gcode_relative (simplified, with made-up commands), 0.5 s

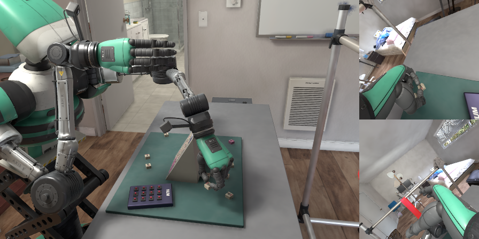R 498 8 440, 55 83 -13, 84 -53 15, 96, tips 15 -12 123, 21 106 124, 4 106 125, -13 107 122, -28 104 102. L 638 -4 79, -6 4 -100, -85 53 7, 5, tips 18 -32 107, 19 -60 108, 6 -44 66, -10 -42 59, -22 -41 53. Camera 837 -592 575, -39 81 -43, 91 42 -4

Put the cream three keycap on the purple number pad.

T2 G91 G1 X-44.2 Y-34.0 Z4.1 A1.0 B1.5 C20.2 S0.0
T2 M100 (middle) 0.0 1.0 1.2
T2 M100 (ring) -0.1 0.1 1.1
T2 M100 (little) 0.7 1.2 1.1
